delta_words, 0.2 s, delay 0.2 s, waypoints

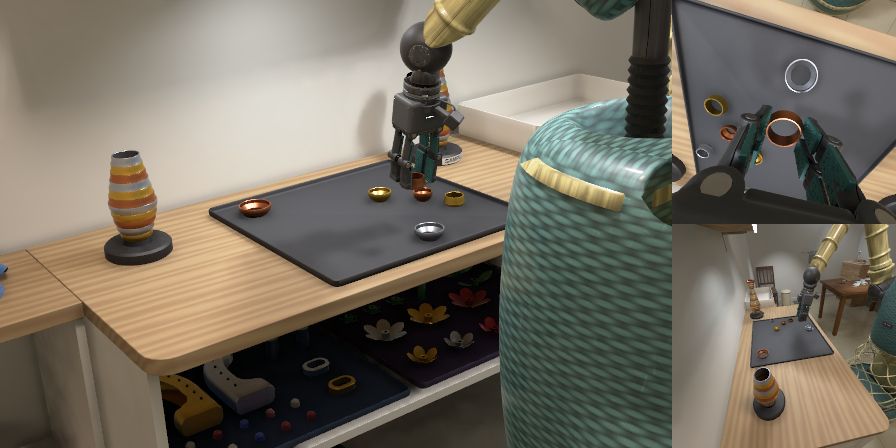R 108 557 1637, -10 98 16, -84 0 -54, 41. Camera 669, -2 37 93, 100 5 0

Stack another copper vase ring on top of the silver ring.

R left 91 up 30 near 30 ccw 1 close 2
